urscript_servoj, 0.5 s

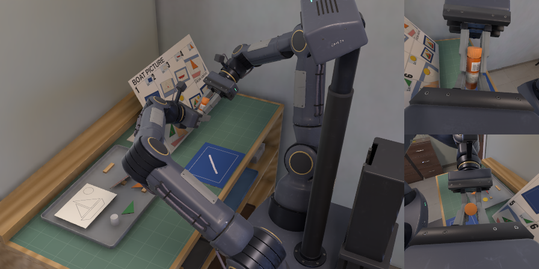R joints 3 10 -30 102 47 79 60, 430 -255 218, 30 81 -50, 94 -34 1, 23. L joints -14 61 39 72 11 49 100, 429 -258 183, -30 -82 -49, -94 35 0, 22. Torso joints 448. Base. Camera -156 877 1053, 37 -71 -60, -89 -45 -1
servoj([0.0481, 0.1778, -0.5227, 1.7743, 0.8235, 1.3871, 1.0485]) # right
rq_move(202) # right
servoj([-0.2404, 1.0584, 0.6818, 1.2507, 0.1938, 0.8524, 1.7458]) # left
rq_move(203) # left
set_torso([0.448])
set_base([0.000, 0.000, 0.0000])

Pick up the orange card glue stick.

servoj([0.0517, 0.1843, -0.5232, 1.7701, 0.8297, 1.3954, 1.0495]) # right
rq_move(162) # right
servoj([-0.2414, 1.0562, 0.6813, 1.2511, 0.1949, 0.8535, 1.7478]) # left
rq_move(255) # left
set_base([0.000, 0.000, 0.0002])
